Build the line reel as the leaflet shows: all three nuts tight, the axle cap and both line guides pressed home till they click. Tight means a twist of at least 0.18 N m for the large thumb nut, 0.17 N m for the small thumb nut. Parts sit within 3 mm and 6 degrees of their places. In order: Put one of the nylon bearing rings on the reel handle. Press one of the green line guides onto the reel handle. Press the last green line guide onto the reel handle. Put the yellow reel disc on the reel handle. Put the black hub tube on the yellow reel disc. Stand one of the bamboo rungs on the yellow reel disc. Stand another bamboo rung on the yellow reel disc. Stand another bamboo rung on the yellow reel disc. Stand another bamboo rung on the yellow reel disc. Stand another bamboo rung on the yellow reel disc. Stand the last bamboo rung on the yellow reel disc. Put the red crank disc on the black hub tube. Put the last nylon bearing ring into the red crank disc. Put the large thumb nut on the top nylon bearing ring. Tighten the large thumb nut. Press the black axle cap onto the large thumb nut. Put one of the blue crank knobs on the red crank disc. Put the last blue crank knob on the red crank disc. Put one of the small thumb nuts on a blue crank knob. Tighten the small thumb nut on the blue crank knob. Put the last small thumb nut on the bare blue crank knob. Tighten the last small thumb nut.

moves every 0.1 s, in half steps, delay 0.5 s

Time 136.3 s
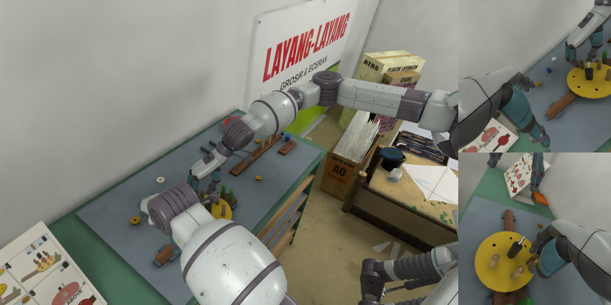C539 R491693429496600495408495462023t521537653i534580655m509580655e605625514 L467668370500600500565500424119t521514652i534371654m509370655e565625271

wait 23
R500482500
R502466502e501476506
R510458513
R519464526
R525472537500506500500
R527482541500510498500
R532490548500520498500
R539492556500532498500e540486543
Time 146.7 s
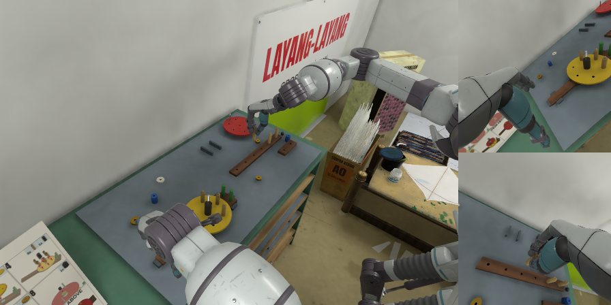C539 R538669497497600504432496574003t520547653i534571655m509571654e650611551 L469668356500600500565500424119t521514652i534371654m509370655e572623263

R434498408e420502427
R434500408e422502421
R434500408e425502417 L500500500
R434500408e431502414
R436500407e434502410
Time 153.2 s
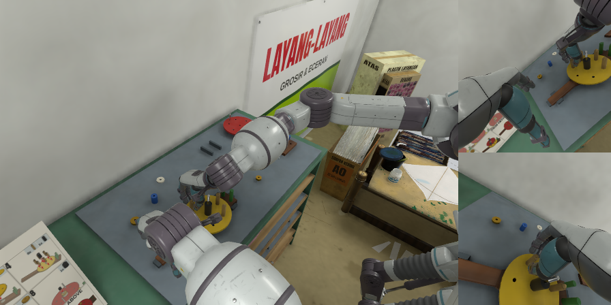C539 R483693417498600503432497574024t521536653i534580655m509580655e586625475 L469668356500600500565500424119t521514652i534371654m509370655e572623263

R559488587500488498500e550490613
R564498591500488498500e558496612
R566502592500488498500e564498607
R566500590500488498500e570496604
R566502590498488498500e575496599
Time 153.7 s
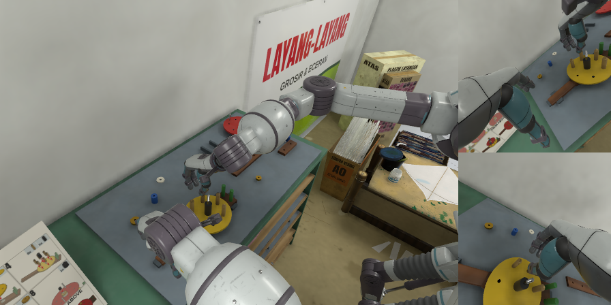C539 R488679425497600503430496572024t521536653i534580655m509580655e588618484 L469668355500600500565501424119t521514652i534371654m509370655e572623263

R566502590498488498500e580496595
R564502593500488498500e584496588
R566504592500488498500e589498585
R566502590500488498500e593496579
R564500591500490498500e596494573
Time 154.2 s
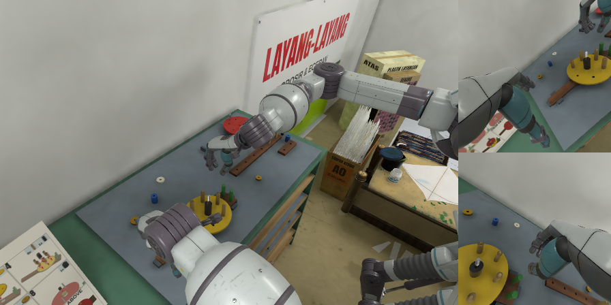C539 R505678448497600503423496563024t521536653i534580655m509580655e603616513 L469668356500600500565500424119t521514652i534371654m509370655e572623263

R564500589500490498500e602492570
R566502590498488498500e605494563
R566500590500488500500e610496559
R564498591500488500500e611496550
R564500589500488500500e612496544
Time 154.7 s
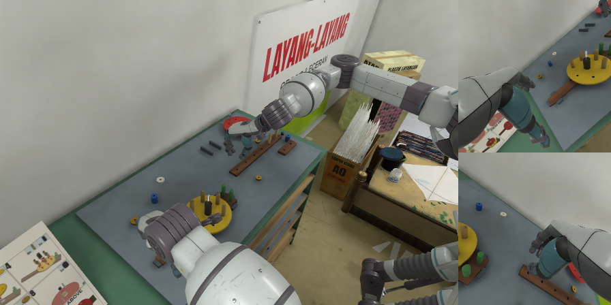C539 R522678473496600503416496554024t521536653i534580655m509580655e626615537 L469668356500600500565501424119t521514652i534371654m509370655e572623263

R564502591498488498500e614496538
R566502590498488498500e615494532
R564498591500490500500e614492526
R566500588500490500500e613494520
R563502587500488500500e606494513
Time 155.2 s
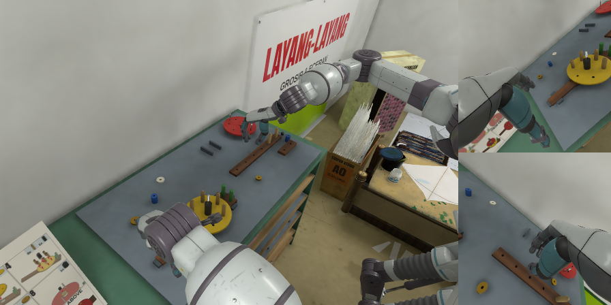C539 R539678497496600502411495545024t521536653i534580655m509580655e654614553 L469668356500600500565501424119t521514652i534371654m509370655e572623263

R554518578500490500500
R542532561498492500500
R525542535
R510538515
R502524502
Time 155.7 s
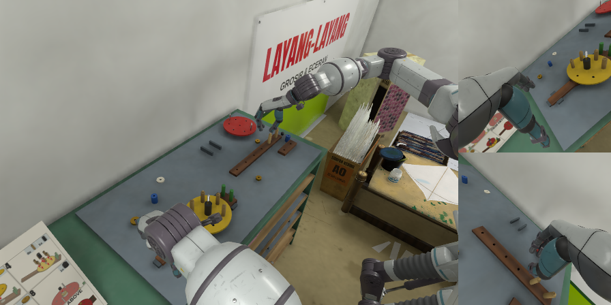C539 R557678521496600502406495535024t521536653i534580655m509580655e685612561 L469668356500600500565500424119t521514652i534371654m509370655e572623263

R500508500
hold
hold
hold
hold
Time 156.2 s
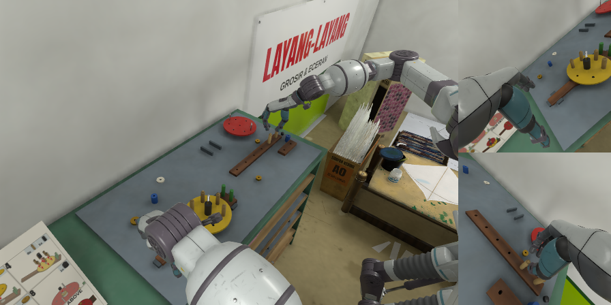C539 R565687532495600501405495530024t521536653i534580655m509580655e700614562 L469668356500600500565500424119t521514652i534371654m509370655e572623263

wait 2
R498510500
R498522502
R498534502
R498538502
R498534500
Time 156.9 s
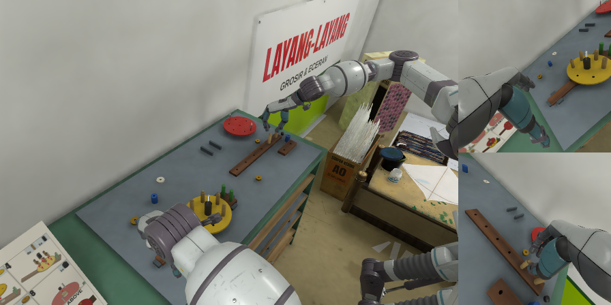C539 R565687532495600501405495530024t521536653i534580655m509580655e700614562 L469668356500600500565500424119t521514652i534371654m509370655e572623263

R500526500
R500514500
Re498492500
hold
Rt500501500i500497499m500498499
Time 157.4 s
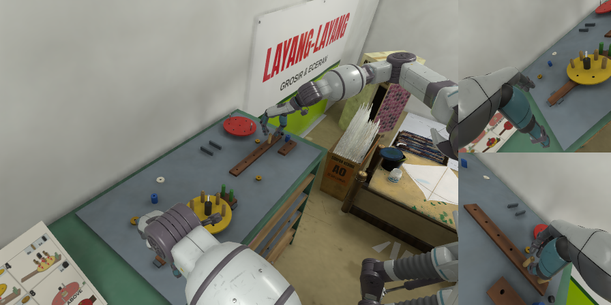C539 R564694532496600501405496530024t521536653i534580655m509580655e699617562 L469668356500600500565500424119t521514652i534371654m509370655e572623263

Rt500504500i500493499m500494499
Ri500494500
Rt500504500i500496500
Rt500504500i500495500m500496500
Ri500495500
